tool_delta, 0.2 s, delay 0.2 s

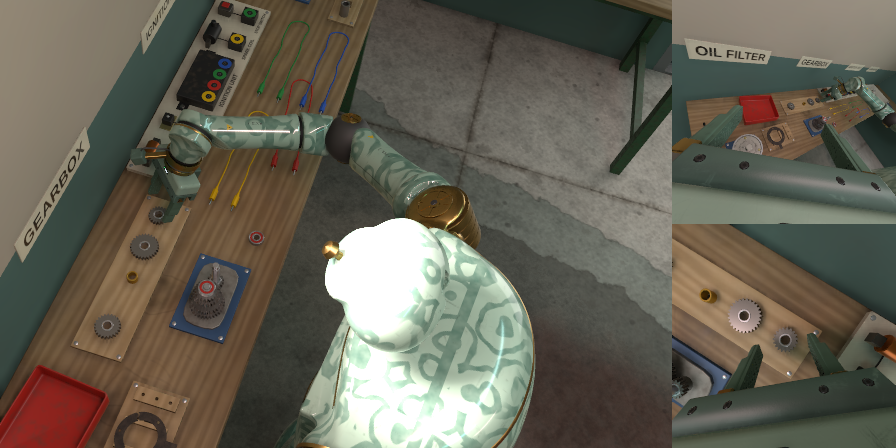R -173 1319 824, -32 93 -17, -48 -1 88, 63. L -141 1005 176, -47 47 75, 75 -24 62, 110. Base. Camera 1378, 12 85 52, 99 -14 0

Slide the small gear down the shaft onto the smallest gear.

R494501531501500498500 L500500500 B500500500
